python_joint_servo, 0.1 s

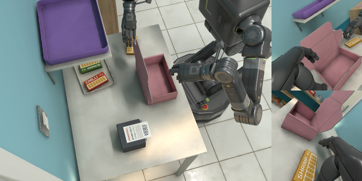R joints 77 69 -82 114 106 -35 -35, 451 -180 67, 11 24 -96, 41 87 27, 96, tips 15 -22 117, 21 115 120, 4 116 119, -12 117 116, -29 114 95. L joints 49 48 1 129 86 -97 24, 397 214 253, 0 -31 -95, -84 52 -17, 67, tips 15 -6 124, 24 -88 126, 6 -88 125, -10 -40 66, -22 -39 60. Torso joints 203. Base. Camera 805 645 1249, -18 -40 -90, -90 43 -2
right.servo_j([1.339, 1.212, -1.434, 1.997, 1.852, -0.604, -0.616])
right.gripper.move(0.096)
right.move_thumb(0.015, -0.022, 0.117)
right.move_index(0.021, 0.115, 0.120)
right.move_middle(0.004, 0.116, 0.119)
right.move_ring(-0.012, 0.117, 0.116)
right.move_little(-0.029, 0.114, 0.095)
left.servo_j([0.848, 0.845, 0.012, 2.245, 1.508, -1.701, 0.425])
left.gripper.move(0.067)
left.move_thumb(0.015, -0.006, 0.124)
left.move_index(0.024, -0.088, 0.126)
left.move_middle(0.006, -0.088, 0.125)
left.move_ring(-0.010, -0.040, 0.066)
left.move_little(-0.022, -0.039, 0.060)
torso.move(0.203)
base.move(0.000, 0.000, 0.000)

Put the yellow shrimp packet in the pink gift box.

right.servo_j([1.424, 1.099, -1.505, 1.970, 1.620, -0.745, -0.355])
right.move_thumb(0.015, -0.023, 0.117)
right.move_index(0.021, 0.119, 0.117)
right.move_middle(0.004, 0.116, 0.120)
right.move_little(-0.028, 0.113, 0.096)
left.move_thumb(0.015, -0.005, 0.124)
left.move_ring(-0.009, -0.040, 0.066)
left.move_little(-0.021, -0.039, 0.060)
